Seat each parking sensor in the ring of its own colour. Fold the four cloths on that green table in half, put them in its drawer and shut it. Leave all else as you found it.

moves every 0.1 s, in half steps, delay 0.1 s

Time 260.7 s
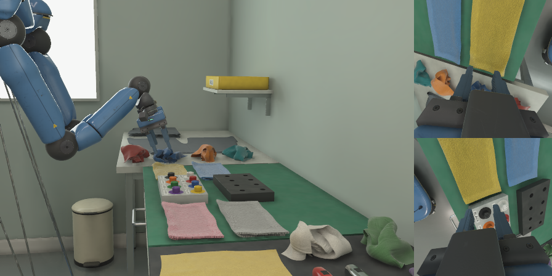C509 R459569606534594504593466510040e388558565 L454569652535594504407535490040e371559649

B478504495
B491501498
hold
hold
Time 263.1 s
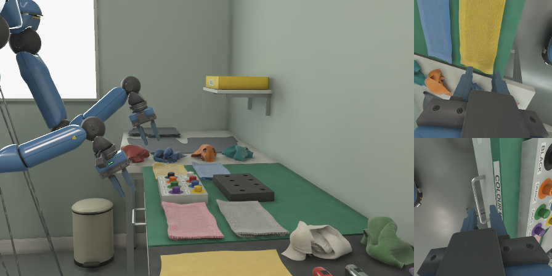C509 R438599567544589509588455517028e339565540 L447569650535594503407535491040e361559648

R496536478
R498510494
R500500500
hold
hold
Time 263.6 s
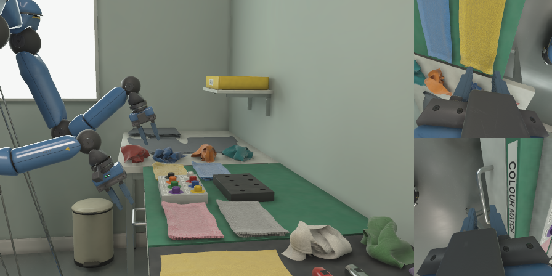C509 R438606564546588509587453516028e334564539 L447569650535594503407535491040e361559648

hold
hold
R498496501
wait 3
R507514500
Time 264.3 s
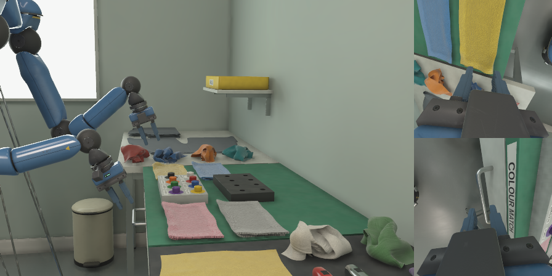C509 R437605564546588509587453516028e334564539 L447569650535594503407535491040e361559648

R514528502
R516532505
R516530505
R516530505
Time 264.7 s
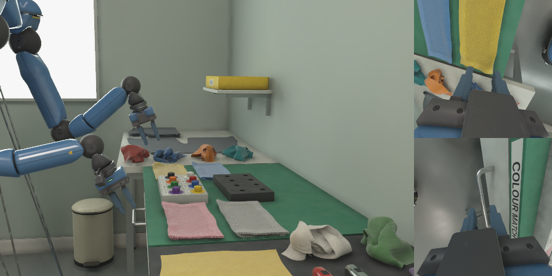C509 R440610564546588509587453516028e336564539 L447569650535594503407535491040e361559648

R515530504
R515530504
R515526504
R510516503
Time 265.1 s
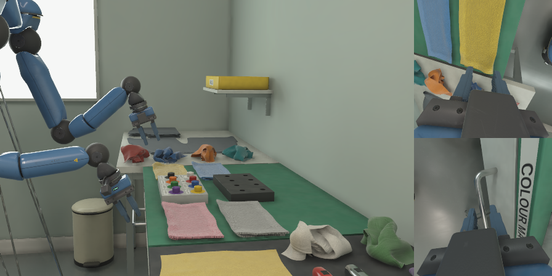C509 R443617565546588509587453516028e339565540 L447569650535594503407535491040e361559648

hold
hold
R499498498500500500472
hold
R500500500
